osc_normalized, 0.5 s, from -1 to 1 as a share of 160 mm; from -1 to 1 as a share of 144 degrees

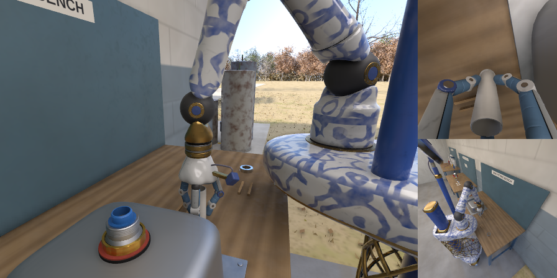R 253 312 39, 0 0 -100, 37 93 0, 27, tips 0 -21 146, 19 10 146, -18 10 146. Base. Camera -91 616 349, 69 -67 -27, -70 -72 0

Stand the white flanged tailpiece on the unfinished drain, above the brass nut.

[0.000, 0.001, 0.057, 0.000, 0.000, 0.012, 0.85, 0.000, 0.012, -0.008, -0.018, -0.009, -0.011, 0.017, -0.010, -0.010, 0.000, 0.000, 0.000]
